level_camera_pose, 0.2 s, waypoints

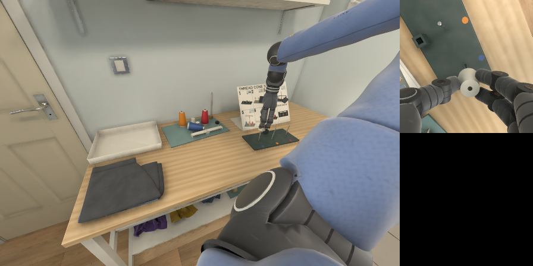R 352 404 701, 0 100 -2, -21 -2 -98, 20, tips 0 -20 176, 15 22 178, -15 23 178. Base. Head -52 33. Camera 1325, 0 55 83, 100 0 0
R588601425500600498479498402020t500500500i500500500m500500500 B500500500 E500500

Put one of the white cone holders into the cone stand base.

R588601426500600498480498402005t500509497i500492498m500492498 E501500
